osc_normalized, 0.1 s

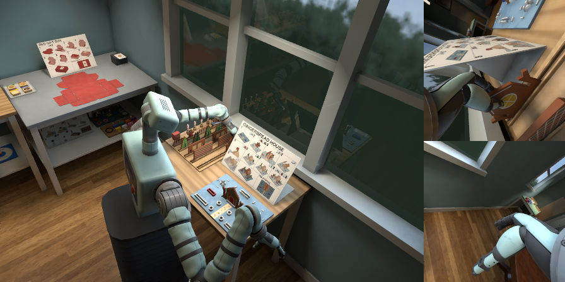R 307 -516 278, 0 0 -100, 70 -71 0, 81, tips 13 -10 103, 18 89 104, 3 90 105. L 623 306 108, 33 10 -94, -28 96 0, 3, tips 13 -33 105, 17 -48 107, 4 -48 107. Base. Camera -182 -951 1297, 35 68 -64, 91 -42 5

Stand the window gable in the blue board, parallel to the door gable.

[0.000, 0.000, 0.000, 0.000, 0.000, 0.000, -1.00, 0.000, 0.000, 0.000, 0.000, 0.000, 0.000, 0.000, 0.000, 0.000, 0.003, -0.001, 0.041, 0.000, 0.000, 0.000, 1.00, 0.000, 0.000, 0.000, 0.000, 0.000, 0.000, 0.000, 0.000, 0.000, 0.000, 0.000, 0.000]
